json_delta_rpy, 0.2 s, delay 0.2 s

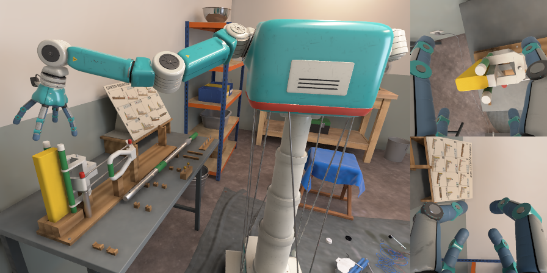R 309 124 434, 3 100 -2, 71 0 70, 42, tips 0 -28 123, 28 0 123, 0 28 123, -28 0 123. L -319 803 336, -9 28 -96, 95 32 1, 126, tips 0 72 123, 73 0 123, 0 -72 124, -73 0 123. Base. Camera -920 295 584, 93 7 -37, 9 -99 4

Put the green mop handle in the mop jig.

{"left": {"position": {"x": 28.3, "y": -6.3, "z": -0.4}, "rotation": {"roll": 0.2, "pitch": 0.4, "yaw": -2.6}, "grip": 0.86, "thumb": {"thumb_x": 0.0, "thumb_y": -7.4, "thumb_z": 0.1}, "index": {"index_x": -7.9, "index_y": 0.0, "index_z": 0.2}, "middle": {"middle_x": 0.0, "middle_y": 8.1, "middle_z": 0.0}, "ring": {"ring_x": 7.9, "ring_y": 0.0, "ring_z": 0.2}}}
